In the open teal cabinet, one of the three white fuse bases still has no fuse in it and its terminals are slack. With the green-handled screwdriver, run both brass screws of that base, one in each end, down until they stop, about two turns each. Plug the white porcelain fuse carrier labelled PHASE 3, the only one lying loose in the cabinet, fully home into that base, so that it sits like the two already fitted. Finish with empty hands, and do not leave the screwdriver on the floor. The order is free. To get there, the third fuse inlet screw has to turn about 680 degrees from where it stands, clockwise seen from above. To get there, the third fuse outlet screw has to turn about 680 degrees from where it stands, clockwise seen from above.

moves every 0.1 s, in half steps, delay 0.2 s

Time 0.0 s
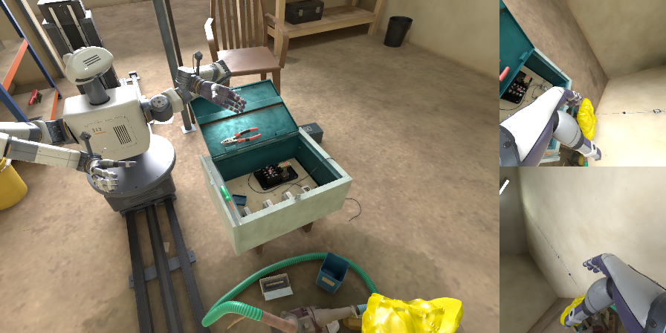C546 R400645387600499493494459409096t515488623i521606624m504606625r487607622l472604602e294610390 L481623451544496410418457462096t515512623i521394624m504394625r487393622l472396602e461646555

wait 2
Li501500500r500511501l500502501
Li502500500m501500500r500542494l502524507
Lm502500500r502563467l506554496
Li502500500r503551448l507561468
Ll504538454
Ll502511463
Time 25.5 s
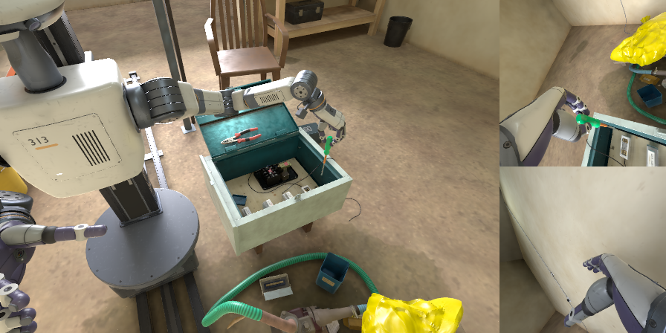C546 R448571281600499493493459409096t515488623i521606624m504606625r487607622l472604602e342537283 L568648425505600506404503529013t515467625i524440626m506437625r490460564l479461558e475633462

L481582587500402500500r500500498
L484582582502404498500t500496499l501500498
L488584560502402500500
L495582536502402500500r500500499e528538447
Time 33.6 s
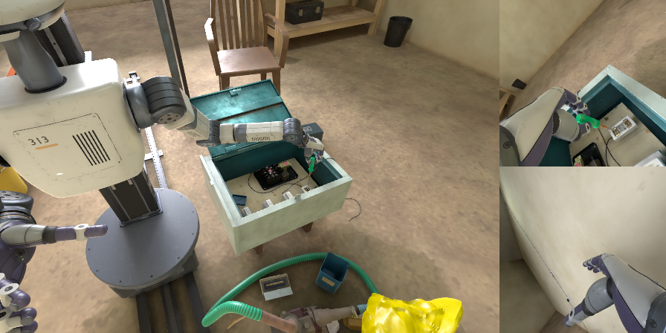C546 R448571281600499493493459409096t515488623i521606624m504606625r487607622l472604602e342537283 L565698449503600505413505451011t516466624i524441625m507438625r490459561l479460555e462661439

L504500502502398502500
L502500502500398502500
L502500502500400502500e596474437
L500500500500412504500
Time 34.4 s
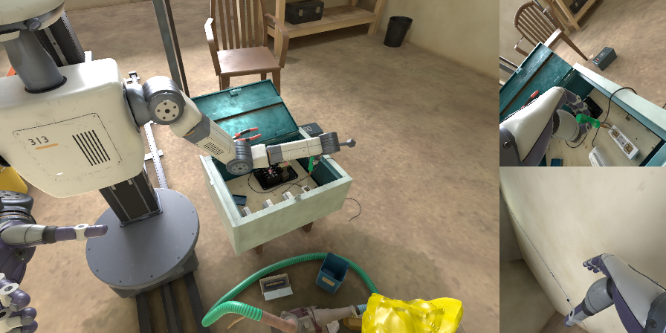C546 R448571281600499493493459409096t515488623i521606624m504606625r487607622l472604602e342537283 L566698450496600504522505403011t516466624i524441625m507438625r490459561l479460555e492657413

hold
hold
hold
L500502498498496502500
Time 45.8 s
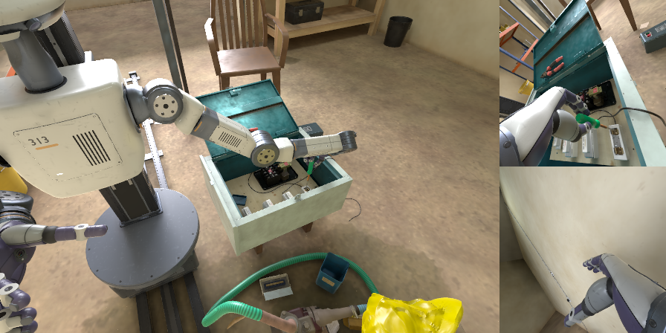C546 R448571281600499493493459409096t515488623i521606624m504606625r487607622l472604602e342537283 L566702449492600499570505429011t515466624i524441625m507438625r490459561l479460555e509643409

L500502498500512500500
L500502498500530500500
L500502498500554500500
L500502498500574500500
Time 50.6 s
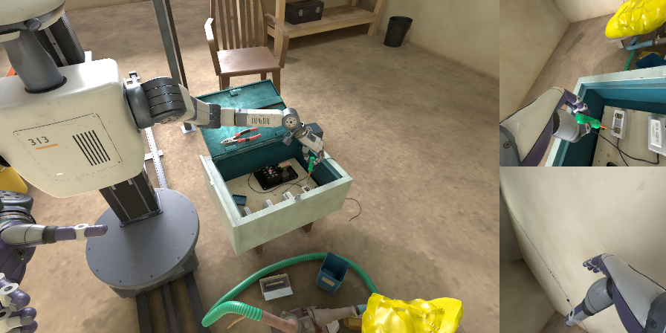C546 R448571281600499493493459409096t515488623i521606624m504606625r487607622l472604602e342537283 L565697449507600505403506522011t515466624i524441625m507438625r490459561l479460555e456650455

L504500500502402502500
L506500500502400502500
L506502500502400502500
L504502500502400502500
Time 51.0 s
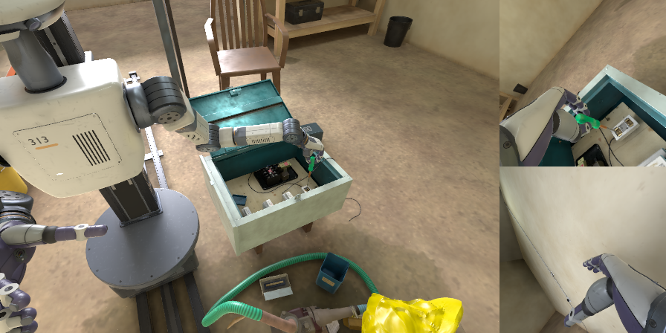C546 R448571281600499493493459409096t515488623i521606624m504606625r487607622l472604602e342537283 L565697449503600508407506463011t515466624i524441625m507438625r490459561l479460555e459660440

L504500500502402502500
L504500500502402502500
L502500502502402502500e596470439
L502500502500402502500
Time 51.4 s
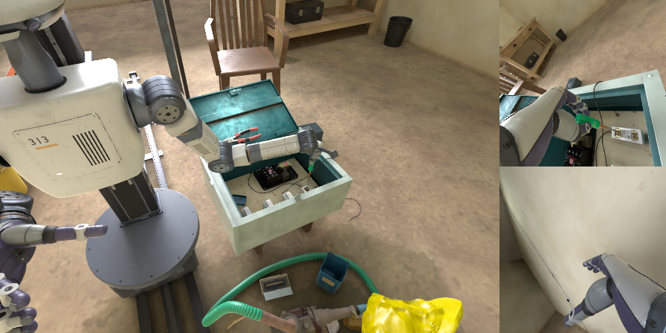C546 R448571281600499493493459409096t515488623i521606624m504606625r487607622l472604602e342537283 L566698449497600508454506411011t515466624i524441625m507438625r490459561l479460555e473665420

L502498504500400502500
L500498502500416504500
L500498500500440504500
L498498500500466502500
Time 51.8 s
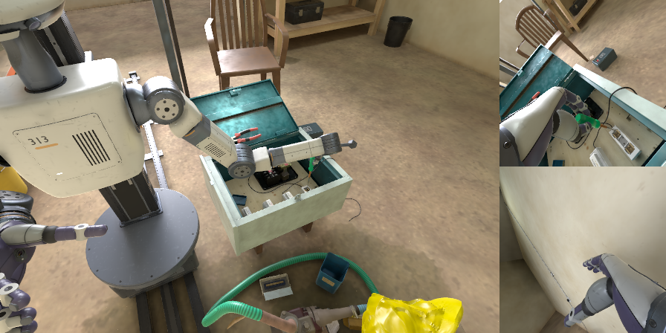C546 R448571281600499493493459409096t515488623i521606624m504606625r487607622l472604602e342537283 L566698450493600503530505405011t515466624i524441625m507438625r490459561l479460555e497654408

hold
hold
hold
L500504500500486500500
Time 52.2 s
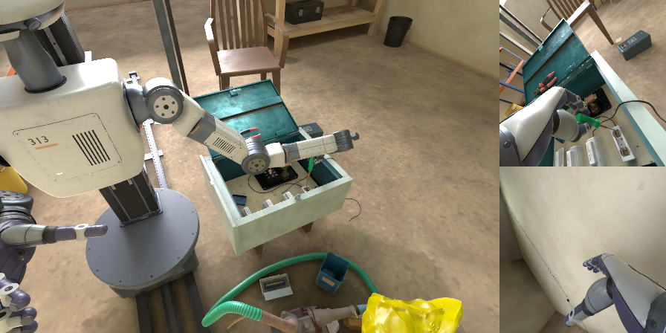C546 R448571281600499493494459409096t515488623i521606624m504606625r487607622l472604602e342537283 L566697450491600502549506413011t515466624i524441625m507438625r490459561l479460555e502650407

L498508500498472500500
L498510498498464500500
L498510498498466500500
L500512498500478500500
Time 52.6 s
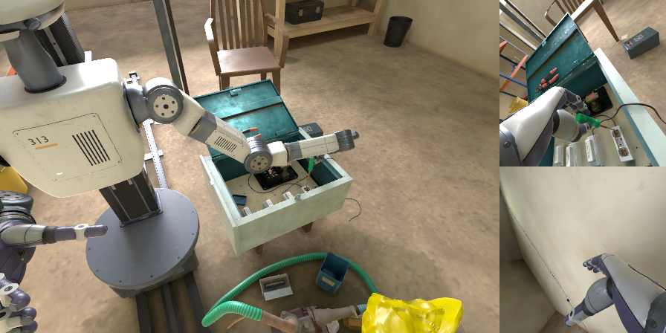C546 R448571281600499493493459409096t515488623i521606624m504606625r487607622l472604602e342537283 L566699450491600500560505420011t515466624i524441625m507438625r490459561l479460555e506646407

L500512500
L500508500
L500502500
hold
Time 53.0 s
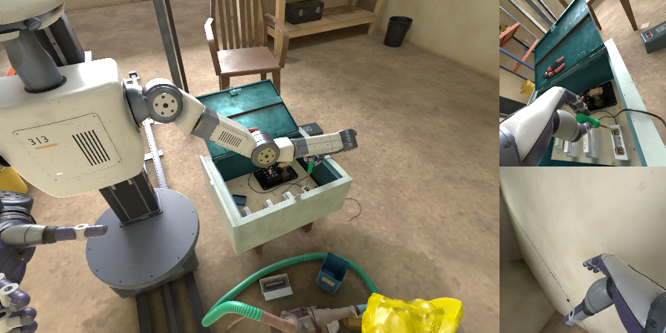C546 R448571281600499493493459409096t515488623i521606624m504606625r487607622l472604602e342537283 L566701449491600499570505429011t515466624i524441625m507438625r490459561l479460555e509642408

hold
L502502500
L502504498
L502504498
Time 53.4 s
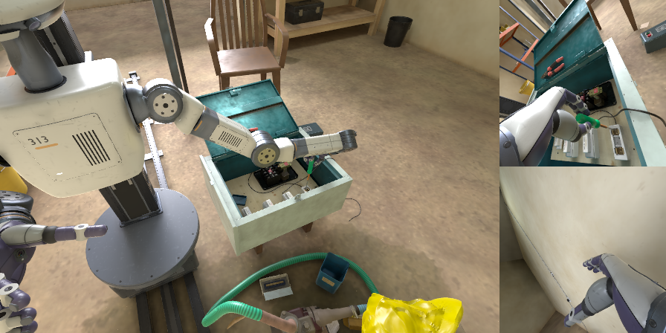C546 R448571281600499493493459409096t515488623i521606624m504606625r487607622l472604602e342537283 L566701449491600499570505429011t515466624i524441625m507438625r490459561l479460555e509642408

L500506500
hold
L500504500
hold
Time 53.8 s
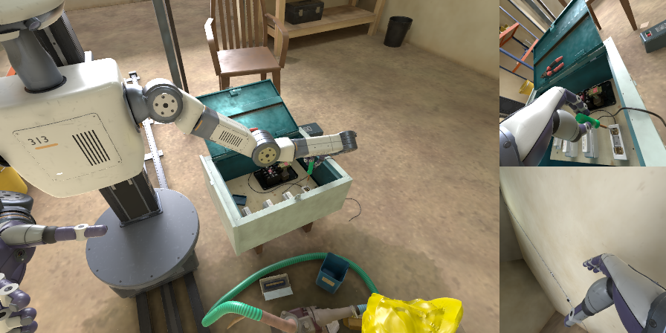C546 R448571281600499493493459409096t515488623i521606624m504606625r487607622l472604602e342537283 L566702449491600499570505429011t515466624i524441625m507438625r490459561l479460555e509642408

hold
L500498500
L500492500
L502492500
hold
L502502500
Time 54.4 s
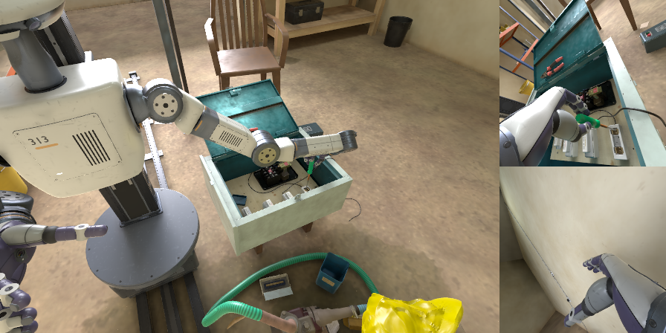C546 R448571281600499493494459409096t515488623i521606624m504606625r487607622l472604602e342537283 L566701449491600499570505429011t515466624i524441625m507438625r490459561l479460555e509642408

L500506500
L500508500
L500506500
L500504500t501496499
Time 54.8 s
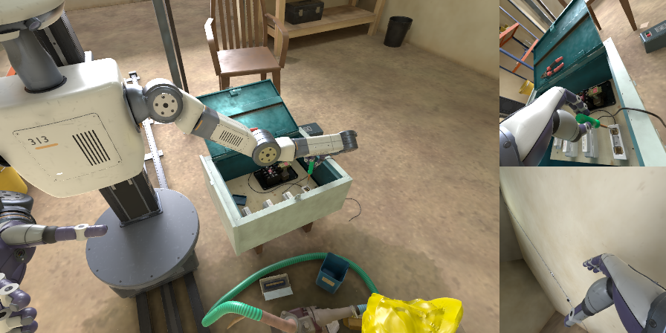C546 R448571281600499493494459409096t515488623i521606624m504606625r487607622l472604602e342537283 L566702449491600499570505429011t515466624i524441625m507438625r490459561l479460555e510641408

hold
hold
L500498500
L498494500
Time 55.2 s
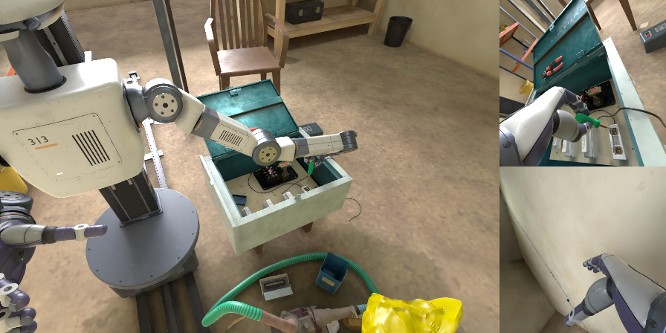C546 R448571281600499493493459409096t515488623i521606624m504606625r487607622l472604602e342537283 L566702449492600499570505429011t516466624i524441625m507438625r490459561l479460555e510641408

hold
hold
L500498500
hold
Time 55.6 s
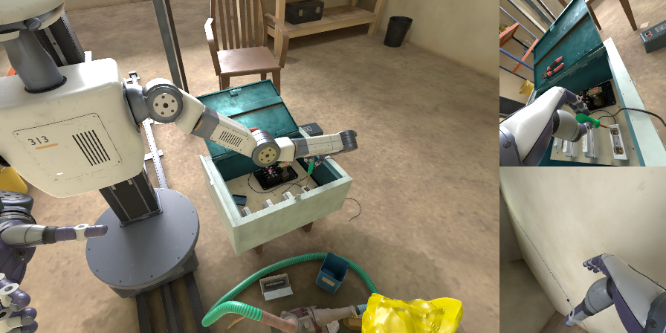C546 R448571281600499493493459409096t515488623i521606624m504606625r487607622l472604602e342537283 L566702449491600499570505429011t516466624i524441625m507438625r490459561l479460555e509642408

hold
hold
hold
L498500498
L498500496
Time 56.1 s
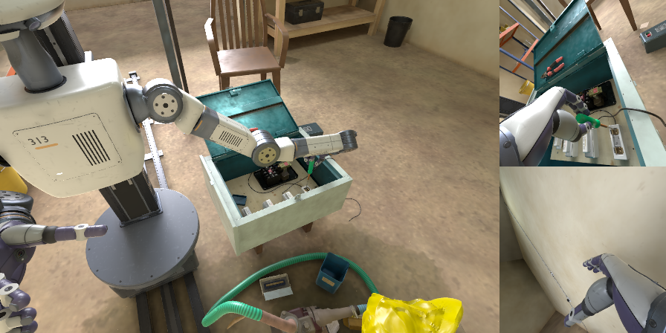C546 R448571281600499493493459409096t515488623i521606624m504606625r487607622l472604602e342537283 L566701449491600499570505429011t516466624i524441625m507438625r490459561l479460555e509642408

L498502496
L500504498
L500506500
L500504500
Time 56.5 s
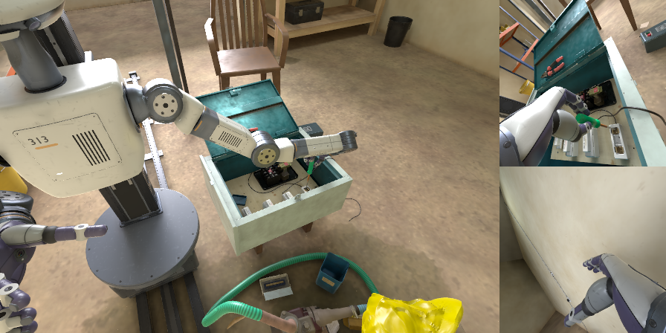C546 R448571281600499493493459409096t515488623i521606624m504606625r487607622l472604602e342537283 L566702449491600499570505429011t516466624i524441625m507438625r490459561l479460555e509643407

L500504500
Lt499496499
hold
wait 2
L502502500
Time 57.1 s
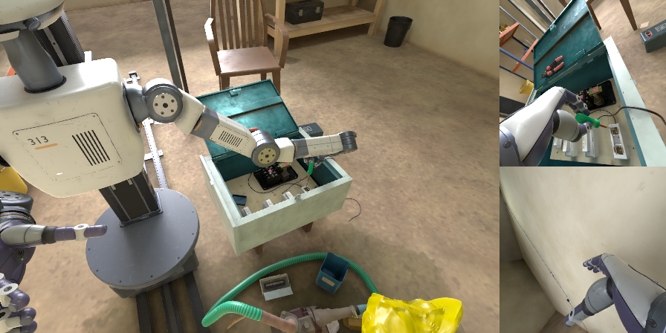C546 R448571281600499493493459409096t515488623i521606624m504606625r487607622l472604602e342537283 L566702449491600499570505429011t516466624i524441625m507438625r490459561l479460555e509642408

hold
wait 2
L502502502
hold
L502502500
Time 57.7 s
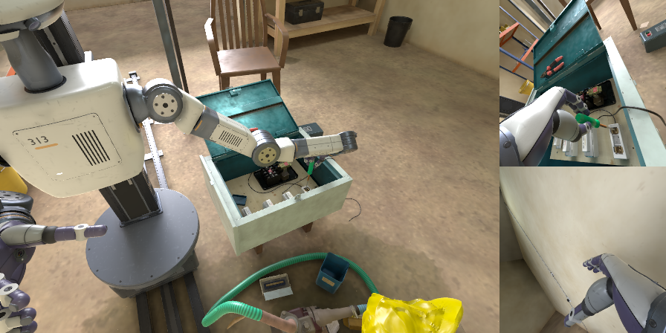C546 R448571281600499493493459409096t515488623i521606624m504606625r487607622l472604602e342537283 L566702449491600499570505429011t516466624i524441625m507438625r490459561l479460555e510642408

L502502500
hold
hold
hold
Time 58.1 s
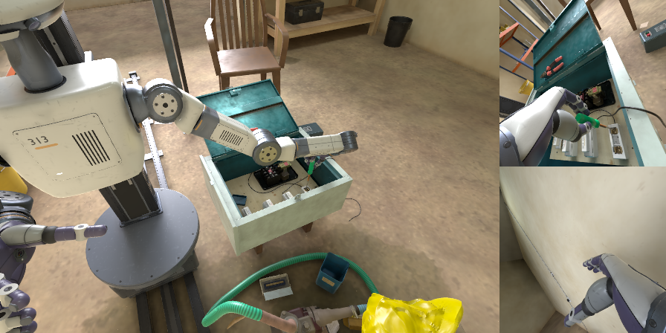C546 R448571281600499493493459409096t515488623i521606624m504606625r487607622l472604602e342537283 L567702449491600499570505429011t516466624i524441625m507438625r490459561l479460555e510641408

L500496500
L500488500
L498488500
hold
L498502500
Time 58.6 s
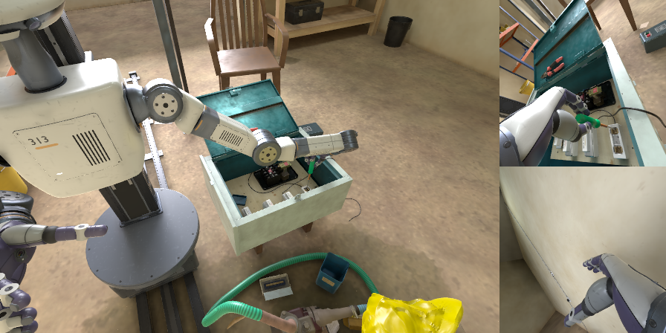C546 R448571281600499493493459409096t515488623i521606624m504606625r487607622l472604602e342537283 L567701449491600499570505429011t516466624i524441625m507438625r490459561l479460555e510642408

L500504500
L500506500
L500506500
hold
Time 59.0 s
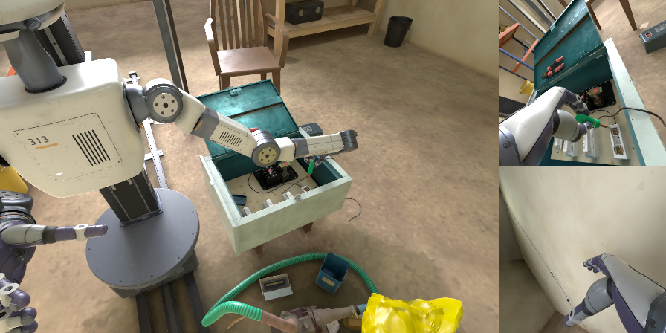C546 R448571281600499493493459409096t515488623i521606624m504606625r487607622l472604602e342537283 L566701449491600499570505429011t516466624i524441625m507438625r490459561l479460555e509642408

L500504500
hold
L500504500
hold
hold
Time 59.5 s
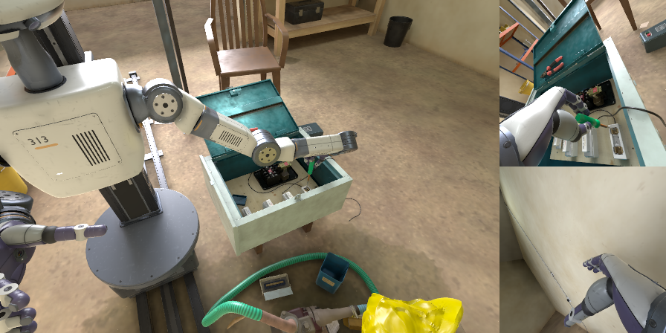C546 R448571281600499493493459409096t515488623i521606624m504606625r487607622l472604602e342537283 L566702449491600499570505429011t516466624i524441625m507438625r490459561l479460555e510642408

hold
L500502498500512500500
L500502498500530500500
L498504498500554500500
L498504498500576500500
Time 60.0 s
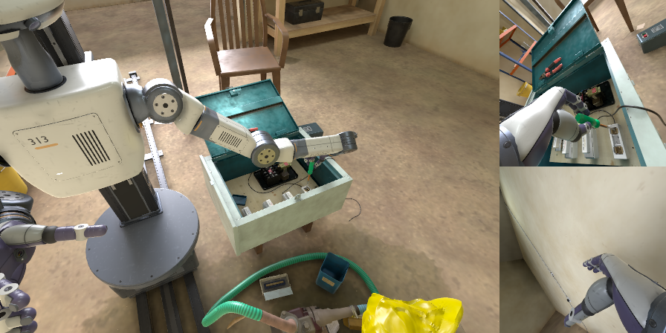C546 R448571281600499493493459409096t515488623i521606624m504606625r487607622l472604602e342537283 L566702449492600500563505422011t516466624i524441625m507438625r490459561l479460555e507645407

L496504496500586500500
L496504496500588500500
L496502498500588500500
L496502498500590500500e408542551
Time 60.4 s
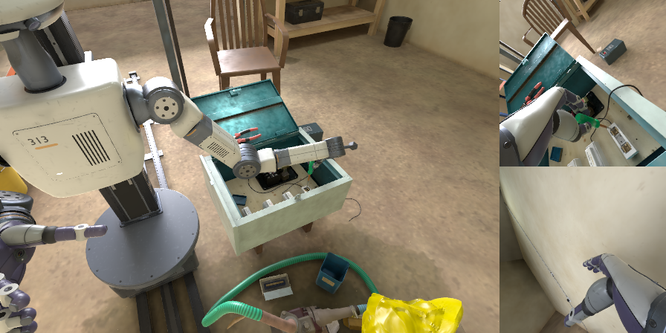C546 R448571281600499493493459409096t515488623i521606624m504606625r487607622l472604602e342537283 L566702448493600504511505401011t516466624i524441625m507438625r490459561l479460555e490660408

L496504498500590500500
L494504500500588500500
L494502500500588500500
L494502502500588500500e427492584
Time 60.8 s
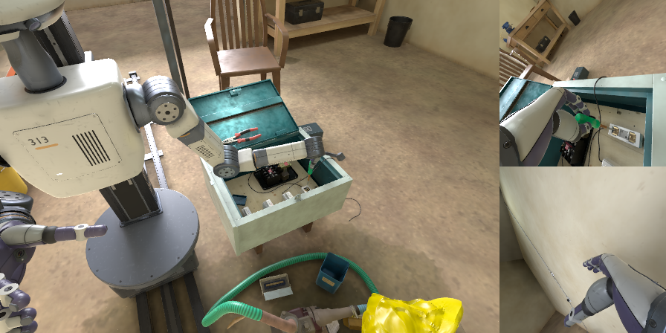C546 R448571281600499494494459409096t515488623i521606624m504606625r487607622l472604602e342537283 L566702448496600508451505413011t516466624i524441625m507438625r490459561l479460555e472666419

L496502502498588500500
L496502502498588500500
L496502502498590498500
L496502504498590498500
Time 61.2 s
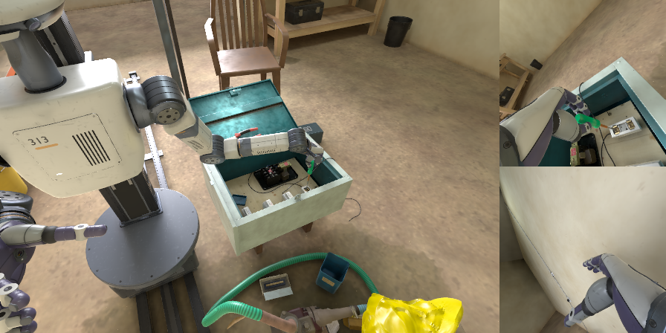C546 R448571281600499494494459409096t515488623i521606624m504606625r487607622l472604602e342537283 L565702448500600509413504452011t516466624i524441625m507438625r490459561l479460555e462664432

L496502506498588500500
L498504506498588500500
L498504504498586500500e526430563
L498504506498584500500
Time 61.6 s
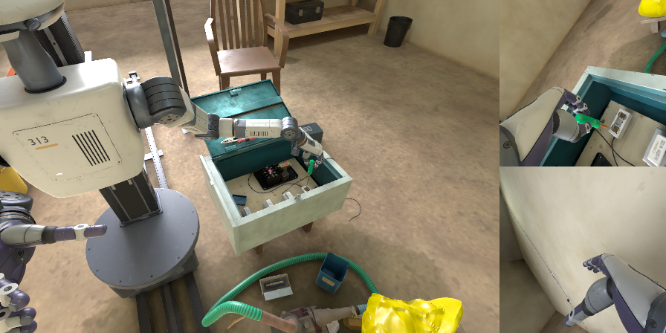C546 R448571281600499494494459409096t515488623i521606624m504606625r487607622l472604602e342537283 L565702449505600507401504513011t516466624i524441625m507438625r490459561l479460555e457652452

L500502506498584500500
L502502506498588500500
L502502502498588500500
L502500502498588500500
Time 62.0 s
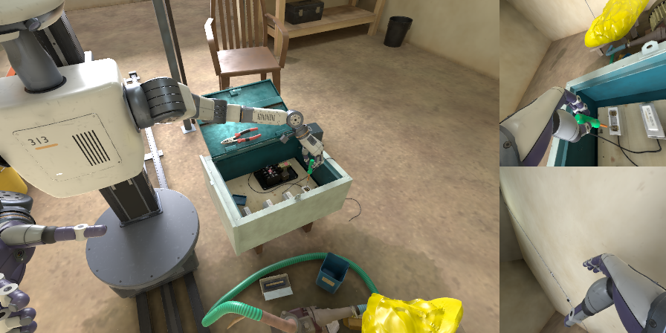C546 R448571281600499493493459409096t515488623i521606624m504606625r487607622l472604602e342537283 L565703450508600503426504567011t516466624i524441625m507438625r490459561l479460555e464641461

L502500502498568500500
L502500500500546500500
L500500500500524500500
L500502500500510500500
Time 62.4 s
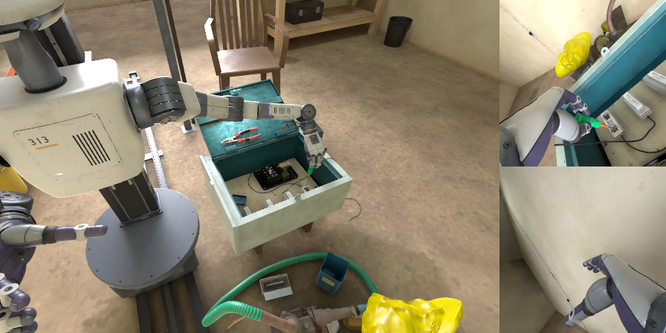C546 R448571281600499493493459409096t515488623i521606624m504606625r487607622l472604602e342537283 L565703450508600497471505596011t516466624i524441625m507438625r490459561l479460555e481636457

hold
hold
L500486500
L498472500500498500500
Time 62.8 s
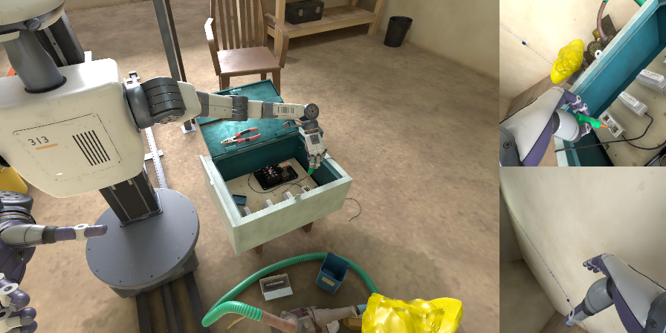C546 R448571281600499493493459409096t515488623i521606624m504606625r487607622l472604602e342537283 L565703450508600496479505598011t516466624i524441625m507438625r490459561l479460555e485634455

L492472498502494496500
L488480496504484492500
L490490496502456494500
L498496496500428498500
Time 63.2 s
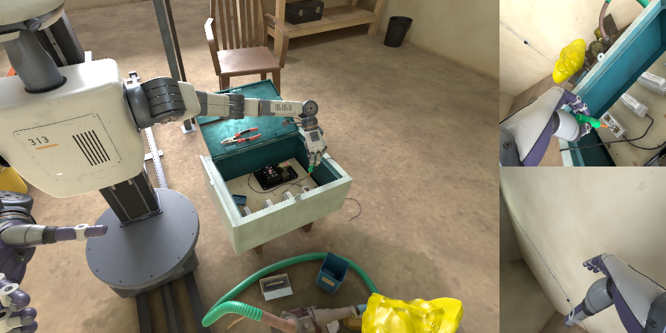C546 R448571281600499493494459409096t515488623i521606624m504606625r487607622l472604602e342537283 L564698449511599499474504596011t516466624i524441625m507438625r490459561l479460555e478634459

L500500496500414500500
L502500494500412500500
L504500494500412498500e442538486
L506498496500414498500e455554467
